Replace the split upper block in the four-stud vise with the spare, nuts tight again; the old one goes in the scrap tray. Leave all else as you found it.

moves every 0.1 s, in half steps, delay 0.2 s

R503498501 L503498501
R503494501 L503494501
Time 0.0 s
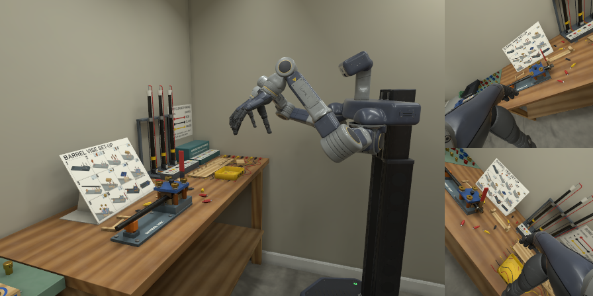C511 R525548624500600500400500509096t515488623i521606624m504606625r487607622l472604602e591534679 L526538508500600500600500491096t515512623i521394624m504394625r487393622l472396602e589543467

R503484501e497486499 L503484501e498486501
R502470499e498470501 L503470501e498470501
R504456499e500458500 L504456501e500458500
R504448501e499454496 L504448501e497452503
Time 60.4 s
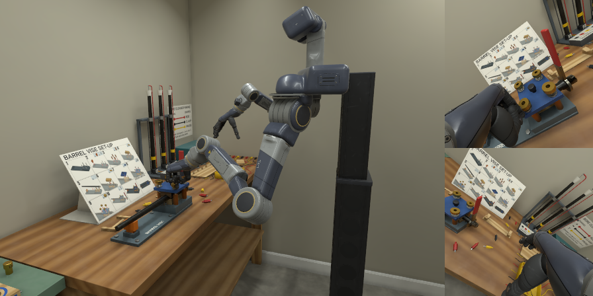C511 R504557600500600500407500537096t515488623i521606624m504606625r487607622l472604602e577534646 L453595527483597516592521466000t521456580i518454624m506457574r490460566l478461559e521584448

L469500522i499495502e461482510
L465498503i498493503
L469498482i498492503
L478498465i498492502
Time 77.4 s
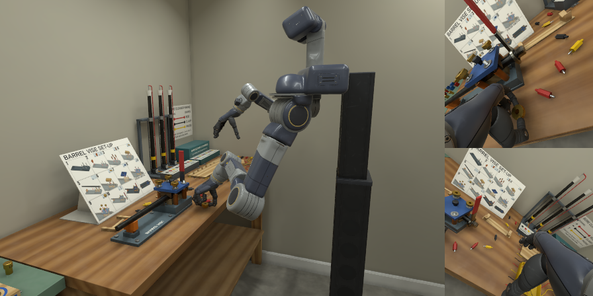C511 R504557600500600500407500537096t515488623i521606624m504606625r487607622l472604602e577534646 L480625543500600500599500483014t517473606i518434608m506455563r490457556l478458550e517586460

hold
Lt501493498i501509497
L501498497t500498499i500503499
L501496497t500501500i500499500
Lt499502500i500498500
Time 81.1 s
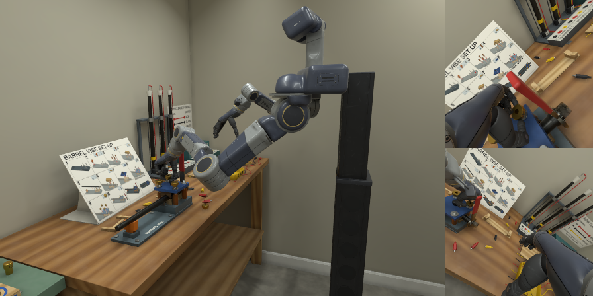C511 R504558600500600500407500537096t515488623i521606624m504606625r487607622l472604602e577534646 L439597556500600500585500447019t516479607i517433609m506456574r490460566l479462559e491565471

Lt501491498i502509496m500500497r500500497l501499497
Lt501490498i502511496m500500497r500500497l501499497
L504498499500498500500m500500497r500500497
L504496499500484500500t501491497m500500497r500500497l500500498
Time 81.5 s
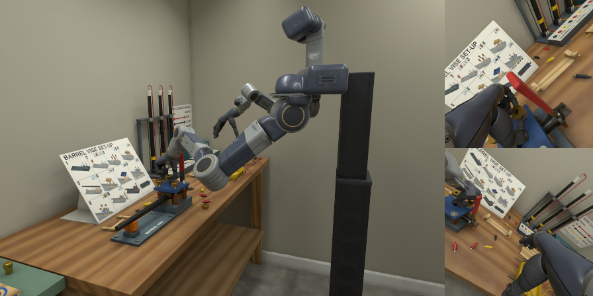C511 R504558600500600500407500537096t515488623i521606624m504606625r487607622l472604602e577534646 L439597556500600500585500447015t517475606i518434607m506456571r490460563l479461557e491565471

L504494499501470502500m500500497r500499497l500500498
L504492499501466502500t501491496m500500497l500500498
L504490499500464500500m500500497r500499497l500499498e493492523
L501488497500466500500
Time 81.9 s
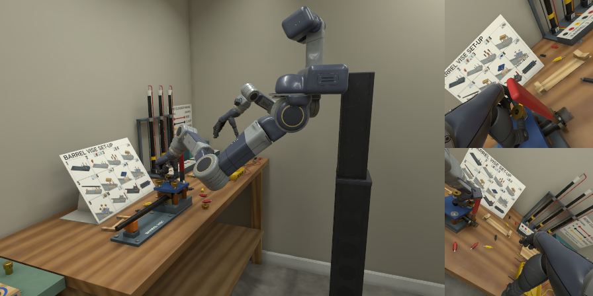C511 R504558600500600500407500537096t515488623i521606624m504606625r487607622l472604602e577534646 L439596555500600500592500461014t517474606i518434608m506456567r490459559l479460553e491566473

L503484497500472500500m500499498r500499498l500499499
L517470488
L535458477500496500500
L564470457
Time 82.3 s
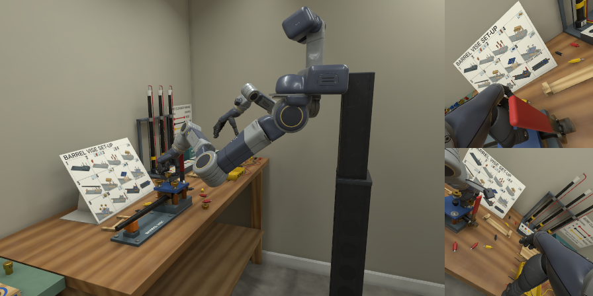C511 R504558600500600500407500537096t515488623i521606624m504606625r487607622l472604602e577534646 L440593555500600500598500482014t517474606i518434608m506456564r490458557l478459552e490564478

L588490441e527532452
L599500433e538538446
L599504433e545540450
L595520437497500499500e557546453
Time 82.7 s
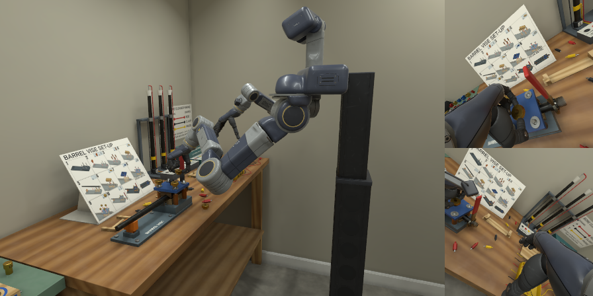C511 R504557600500600500407500537096t515488623i521606624m504606625r487607622l472604602e577534646 L455588545500600501599500483014t517474606i518434608m506455563r490458556l478459551e493568471

L585540444e567548454
L556572466e573546460
L525598486e574542468
L509606495e564532476
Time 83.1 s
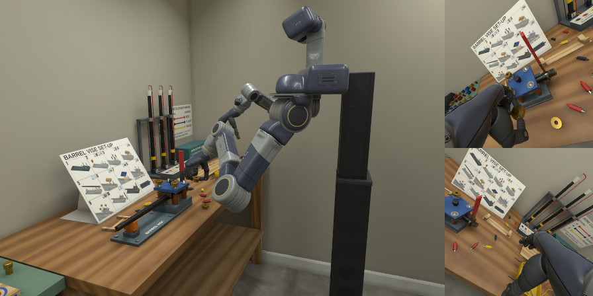C511 R504557600500600500407500537096t515488623i521606624m504606625r487607622l472604602e577534646 L472593533499600500599501483014t517474606i518434608m506455563r490458556l478459551e506578459

L503596497e551522482
L501580497e538514488
L502564499e527510492
L504544499e517506495
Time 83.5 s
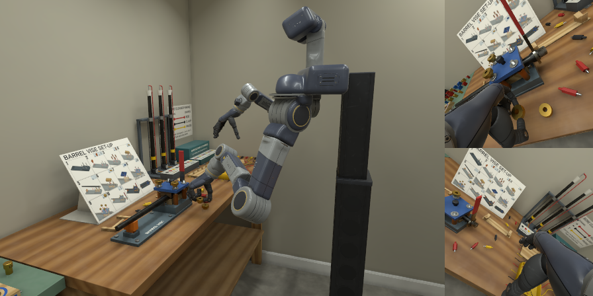C511 R504558600500600500407500537096t515488623i521606624m504606625r487607622l472604602e577534646 L475617531500600500599500483014t517474606i518434608m506455563r490458556l478459551e520586453

L504530499
L501514497
hold
hold
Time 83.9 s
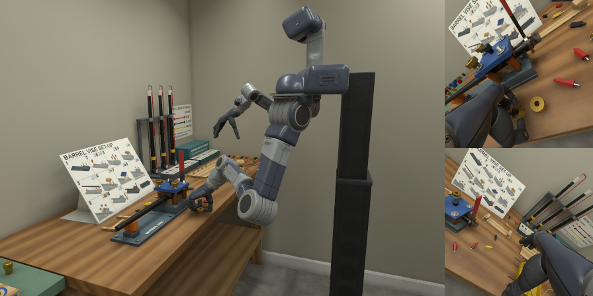C511 R504557600500600500407500537096t515488623i521606624m504606625r487607622l472604602e577534646 L475626531500600500599500483014t517474606i518434608m506455563r490458556l478459551e525587452

Lt501493497i501509497m500500499r500499499
L501498497t500498499i500503499m500500499r500499500
L502496499t500501500i500499500m500500501r500501500
L502494499t499502500i500498500m500500501r500501500
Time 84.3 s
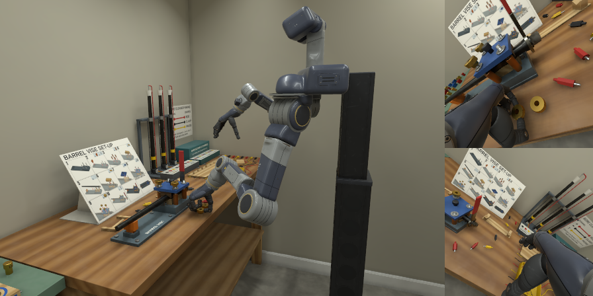C511 R504558600500600500407500537096t515488623i521606624m504606625r487607622l472604602e577534646 L475626531500600500599500483015t517474606i518434608m506455563r490457556l478459551e525587452

L502492499t499504500i500498500
L501484497t499505500i500497500
L501458497t499508500i499492499m500501504r500500503l500501501
L501428497t500505500m500501507r500501504l501502506
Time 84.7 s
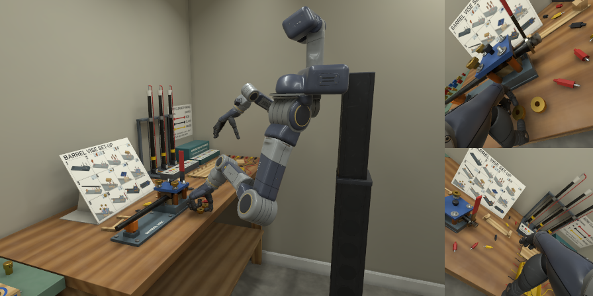C511 R504558600500600500407500537096t515488623i521606624m504606625r487607622l472604602e577534646 L475625531500600500599500483019t516477607i517431608m506455564r490458556l478459551e525587452

L501404497m500501507r500501508e454482512
L499390498i499499500m500500506l500501503e436472516
L489388497500504500500l500500502e429464520
L474396498500508500500r500500502l500500502e428458518
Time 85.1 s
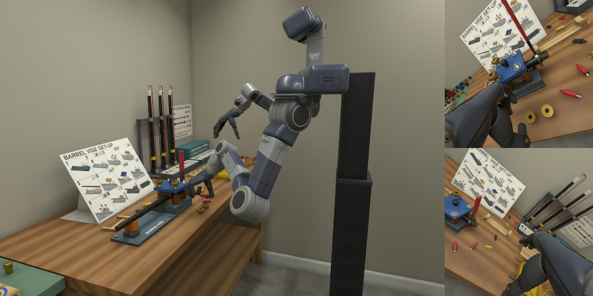C511 R504557600500600500407500537096t515488623i521606624m504606625r487607622l472604602e577534646 L475608531500600500599500483028t516483607i517423607m506457571r490459563l479461557e519585454

L443428499500526500500m500500501e444456496
L415466502499542498500l500500502e463460476
L409492497500546500500e476466470
L419506496503542501500
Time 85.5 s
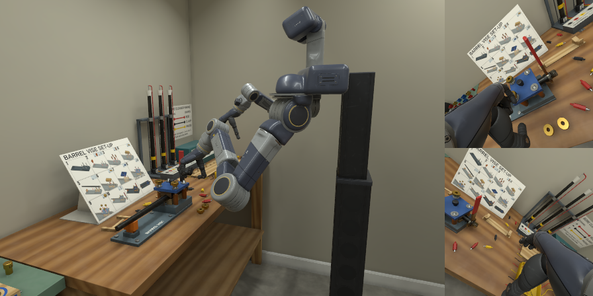C511 R504558600500600500407500537096t515488623i521606624m504606625r487607622l472604602e577534646 L468590531500600500596500474028t516483607i516424607m506456573r490460565l478461559e505577456

L447524498503526501500
L474538498
L491538499
L499526498
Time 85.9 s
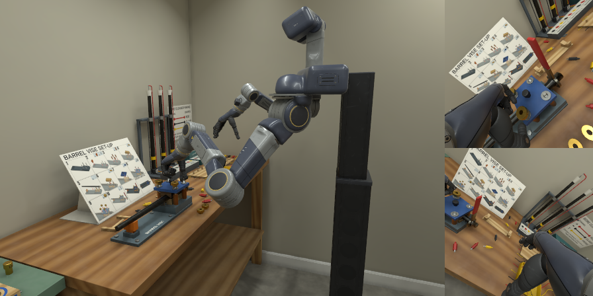C511 R504558600500600500407500537096t515488623i521606624m504606625r487607622l472604602e577534646 L451591532500600500585499447028t516483607i516424607m506456574r490460566l478461560e501571452

L501514497
hold
hold
hold
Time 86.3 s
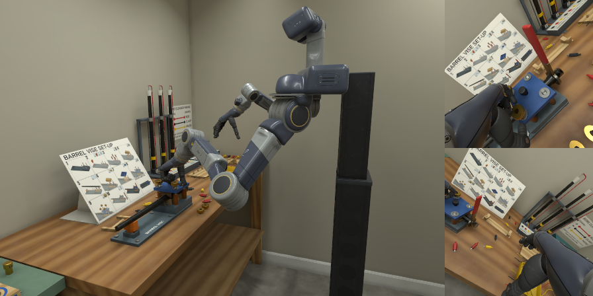C511 R504557600500600500407500537096t515488623i521606624m504606625r487607622l472604602e577534646 L450597532500600500585500447028t516483607i516424607m506456574r490460566l478461560e504574452

Lt500496500i500504500
Lt501495500i501505500
Li501505500
Li501505500
Lt500498500i500505500
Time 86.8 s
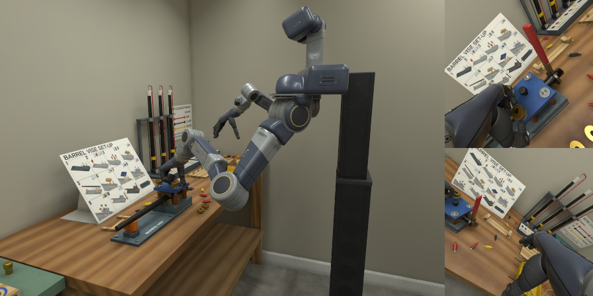C511 R504557600500600500407500537096t515488623i521606624m504606625r487607622l472604602e577534646 L450597532500600500585500447022t517479607i517428607m506456574r490460566l478461560e504574452

Li500505500
Lt500501500i500501500
Lt500499499i501502499m500500499r500500499l501500499
Lt500495498i501506497m500500497r500500497l501500497
Lt501490497i502510496
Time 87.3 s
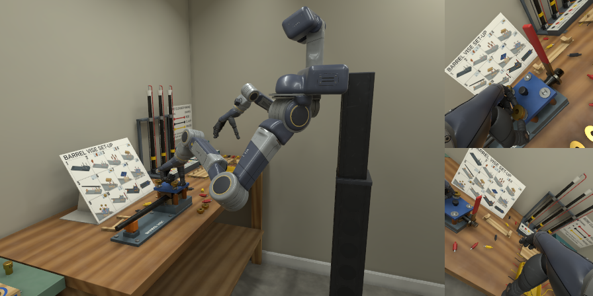C511 R504558600500600500407500537096t515488623i521606624m504606625r487607622l472604602e577534646 L450597532500600500585500447018t517477607i517432608m506456574r490460566l478461560e504574452

Lm500500497r500500497l501500497
Lt501490497i502511496m500500497r500500497l501500498
L504498499500498500500t500494499i500508498m500500497l501500498
L504496499500484500500t500497499i500505499m500500497r500500497l500500498
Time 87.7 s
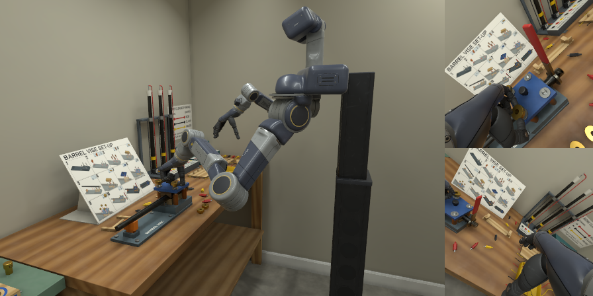C511 R504558600500600500407500537096t515488623i521606624m504606625r487607622l472604602e577534646 L450597532500600500585500447014t517474606i518434607m506456571r490460563l479461557e504574452

L502494499500470500500t500497499i501506498m500500497l500500498
L502494499500464500500t500496498i501508497m500500497r499500497l500500498
L503492497501464502500t500497498i501507497m500500497r499499498l500499498e488498521
L503488497501468502500t500497499i501506498e485494519
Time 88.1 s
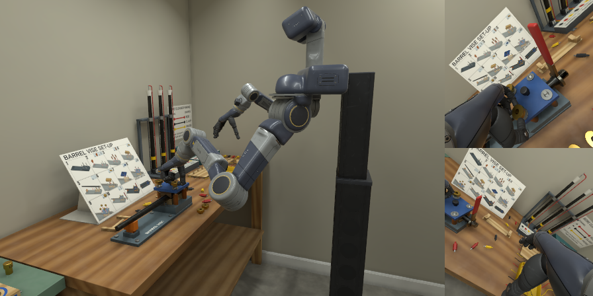C511 R504558600500600500407500537096t515488623i521606624m504606625r487607622l472604602e577534646 L450596532500600500590500457014t517474606i517433608m506456567r491460559l479461554e504575454

L504482499500474500500m500499498r500499499l500499499
L515470493500484500500t499497499r500499499l500499499
L532462482i501506497m500499499r500499499
L561474466t499495498i501508497r500499499l500499499
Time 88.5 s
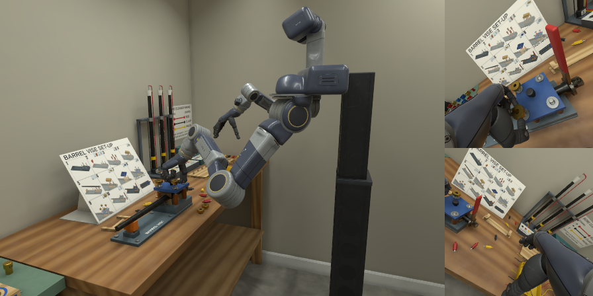C511 R504557600500600500407500537096t515488623i521606624m504606625r487607622l472604602e577534646 L450594532500600500598500481015t518474606i517433608m506456564r490459557l479460552e501574458

L582496455t500494497i502509496r500499499e545526469
L580530456t500493497r500499499
L564562463497500499500t500492497i502510496
L538586480t501491496i502511495e588542481
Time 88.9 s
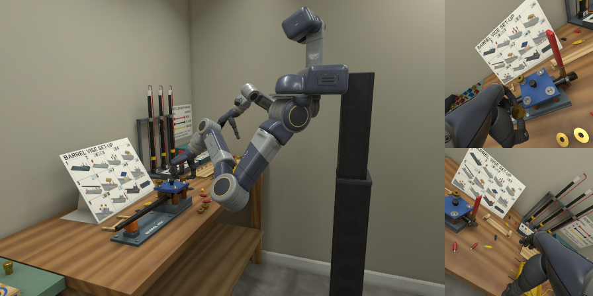C511 R504558600500600500407500537096t515488623i521606624m504606625r487607622l472604602e577534646 L462589525499600501599501483015t517474606i517433608m506455563r490458556l478458551e506577454

L513598494e576530487
L502594499e560520490
L502584499t500491496e546514492
L504568499
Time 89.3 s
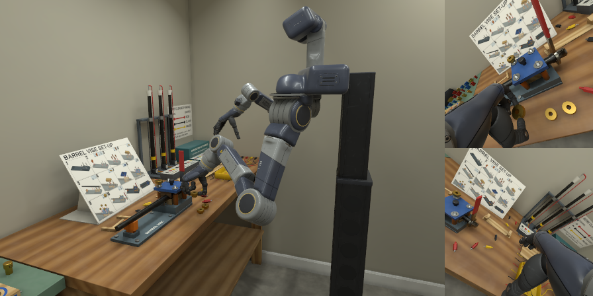C511 R504557600500600500407500537096t515488623i521606624m504606625r487607622l472604602e577534646 L471603520500600500599500483015t517474606i518434608m506455563r490457556l478458551e525586449

L504554499
L501538497
L501526497
L502514499
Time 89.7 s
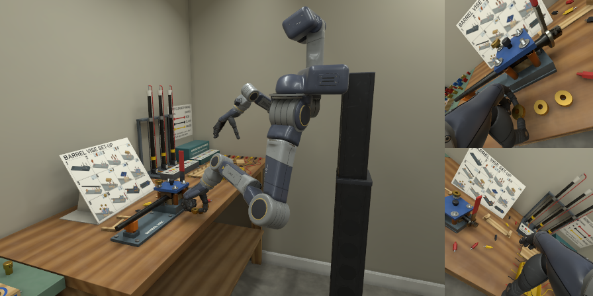C511 R504557600500600500407500537096t515488623i521606624m504606625r487607622l472604602e577534646 L471622520500600499599500483014t518474606i518434608m506455563r490457556l478458551e533588448

hold
hold
Lt500496499i501506498
L501498497t501500500i500501500
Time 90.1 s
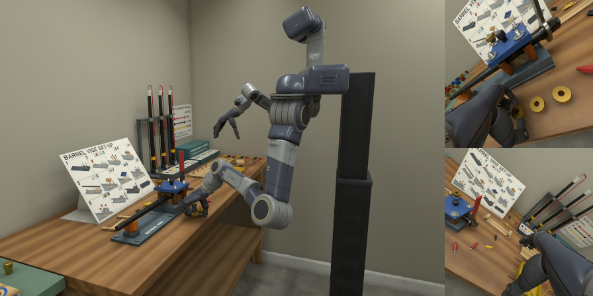C511 R504557600500600500407500537096t515488623i521606624m504606625r487607622l472604602e577534646 L471626520500600500599500483014t517473606i518434608m506455563r490457556l478458551e534589447

L501496497t500502500i500499500
L502496499t500503500i500498499
L502492499t499504500i500497499
L502482499t499507500i499492499m500501503r500501502l500501501
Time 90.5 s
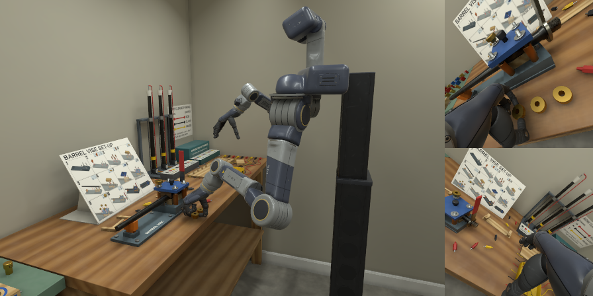C511 R504558600500600500407500537096t515488623i521606624m504606625r487607622l472604602e577534646 L471626520500600499599500483017t518475606i518432608m506455563r490457556l478458551e534589447

L501454497t499506500m500501507r500502506l501503503
L501426497t499504500i499495500m500502507r500501505l500501504
L501400497m500500506r500501503l500501503e450488509
L497386499i499500501m500500505r500500502l500499504e427476508
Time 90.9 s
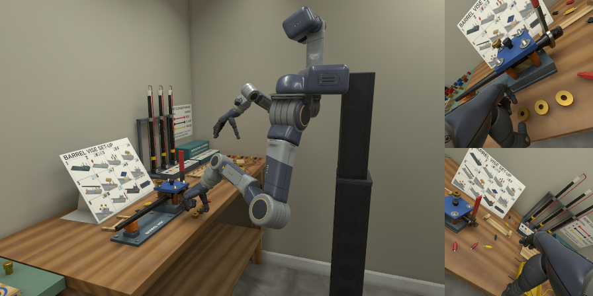C511 R504557600500600500407500537096t515488623i521606624m504606625r487607622l472604602e577534646 L471621520500600500599500483026t517481606i517425607m506456566r490459558l478460552e533589448

L485386505500504500500r500500502l501501504e407462512
L467398515500510500500r500500502l501501504e398450515
L434434531500520500500r500500502e407448517
L407472544500528500500r500500502e423448516
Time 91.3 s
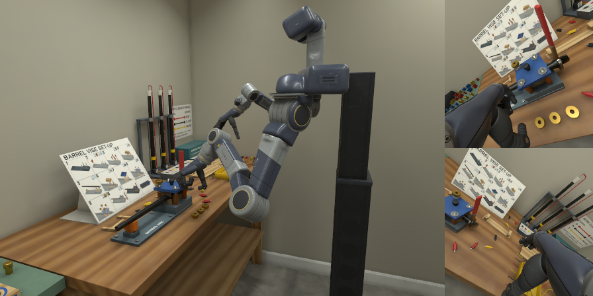C511 R504557600500600500407500537096t515488623i521606624m504606625r487607622l472604602e577534646 L469597520500600500598500482028t516483606i516424608m506457573r490459562l478460557e519584450

L396490549502532499500r500500502e436450518
L395496547502530499500r500500502e445452524
L406500542503528501500e455458525
L421508535501526504500
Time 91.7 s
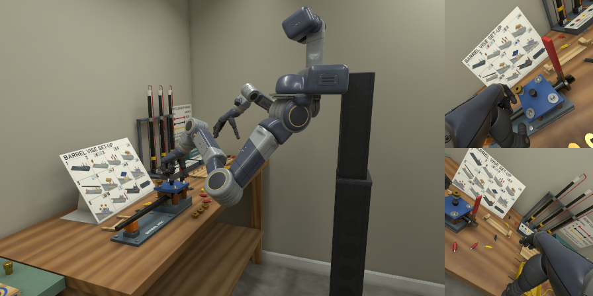C511 R504557600500600500407500537096t515488623i521606624m504606625r487607622l472604602e577534646 L448588531501600499592499461028t516483606i516424608m506457574r490459565l479461559e500572455

L448526521501516504500
L473542508
L489542499
L497530497
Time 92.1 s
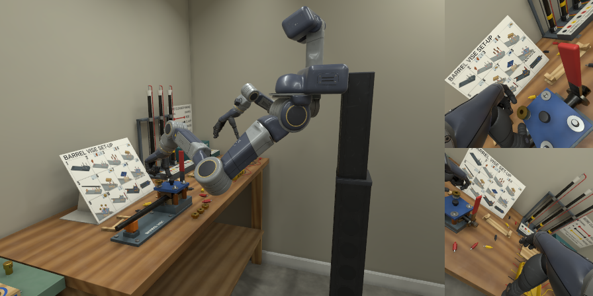C511 R504558600500600500407500537096t515488623i521606624m504606625r487607622l472604602e577534646 L434591539500600500585499447028t516483606i516424608m506457574r490459566l479461560e493565460

L501514497
L501504497500500500500
L501500497
hold
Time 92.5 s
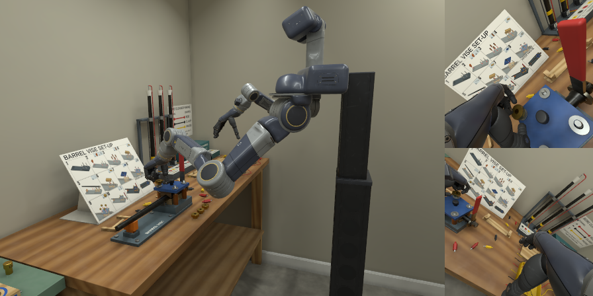C511 R504557600500600500407500537096t515488623i521606624m504606625r487607622l472604602e577534646 L433597539500600500585500447028t516483606i516424608m506457574r490459566l479461560e495567461

Lt501496500i501504500
Lt501495500i501505500
Li500505500
Lt500497500i500505500
Li501505500
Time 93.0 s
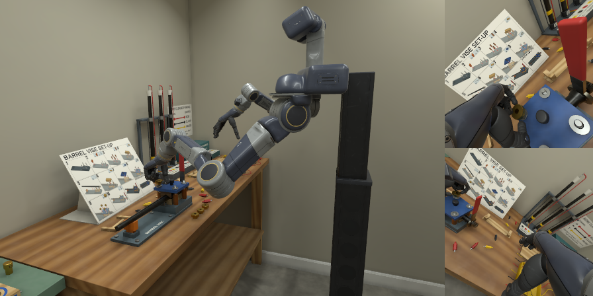C511 R504557600500600500407500537096t515488623i521606624m504606625r487607622l472604602e577534646 L433597539500600500585500447023t517480606i517427608m506457574r490459566l479461560e495567461

Li501505500
Lt500497500i500500499
Lt501496500i500499499
Lt501497500
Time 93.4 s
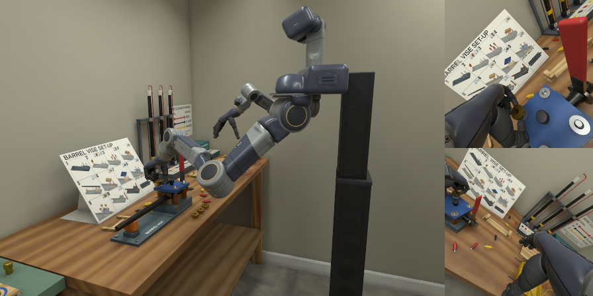C511 R504558600500600500407500537096t515488623i521606624m504606625r487607622l472604602e577534646 L432597539500600500585500447017t517477607i517432608m506457574r490459566l479461560e495567461

Lt500498499i501506499r500500499l500500499
Lt500495498i502511497m500500497r500500497l500500498
Lt500491496i502513495l501500497
L502498499500498500500m500500497r500500497
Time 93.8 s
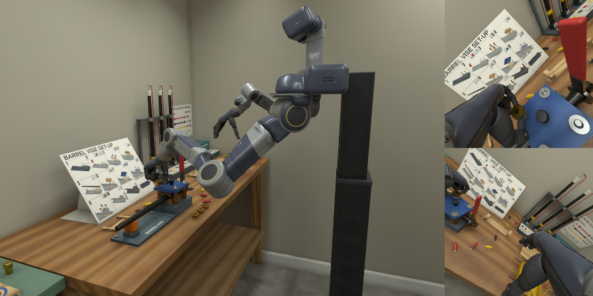C511 R504557600500600500407500537096t515488623i521606624m504606625r487607622l472604602e577534646 L433597539500600500585500447015t517474606i517432608m506457574r490459565l479461559e495567461

L504496499500484500500t501489496i501511495m500500497r500500497l501499497
L504494499501470502500m500500497
L504492499501464502500t501490497i502511496m500500497r500500497l500500498
L504490499500464500500m500500497l500500498e489494518
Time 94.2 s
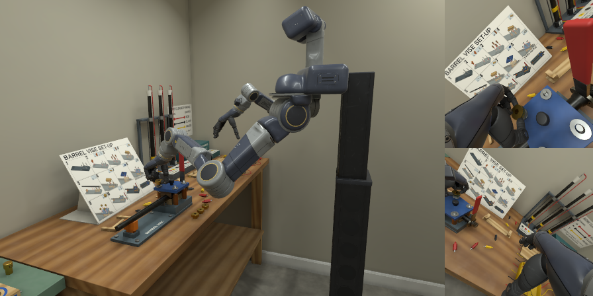C511 R504557600500600500407500537096t515488623i521606624m504606625r487607622l472604602e577534646 L432597539500600500589500455014t517474606i517434607m506456569r490459561l479461555e495568461

L502488499500468500500m500500497r499500497l500500498
L503484497500474500500
L517470486500484500500t501490496m500499497r500499498l500499498
L535458470
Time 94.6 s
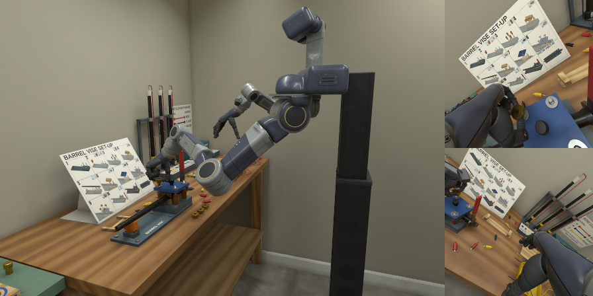C511 R504558600500600500407500537096t515488623i521606624m504606625r487607622l472604602e577534646 L433595539500600500597500476014t517473606i518434608m506456566r490460559l479460553e493567465

L561470447
L582490428m500499499r499499499l500499499e547534443
L591500421e561540439
L591506421e573544446
